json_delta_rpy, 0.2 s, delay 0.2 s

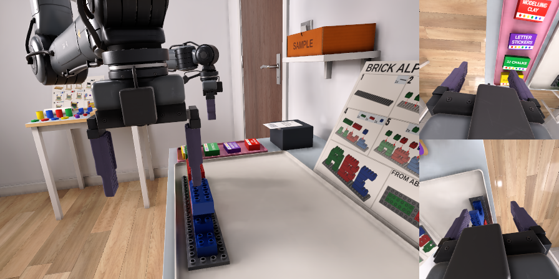R 244 -520 929, 0 0 -100, -99 -13 0, 94. L 320 140 881, 0 0 -100, 0 -100 0, 94. Base. Camera 323 -821 1062, -2 96 -28, 100 0 -7

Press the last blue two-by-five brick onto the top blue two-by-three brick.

{"done": true}
